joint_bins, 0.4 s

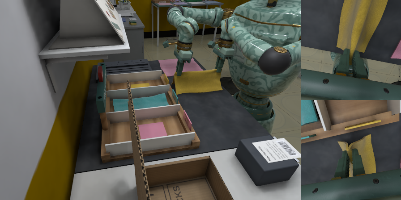R joints 113 29 -96 100 123 -106 124, 548 -117 106, 11 -4 -99, -34 -94 0, 9. L joints 101 4 -81 118 129 -124 136, 356 -41 106, 7 -2 -100, -35 -94 0, 9. Torso joints 191. Base. Camera 1093 541 522, -41 -71 -57, -86 51 -1

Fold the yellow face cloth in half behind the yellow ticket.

146 126 127 135 129 120 140 12 148 128 137 132 139 126 133 12 127 128 128 128
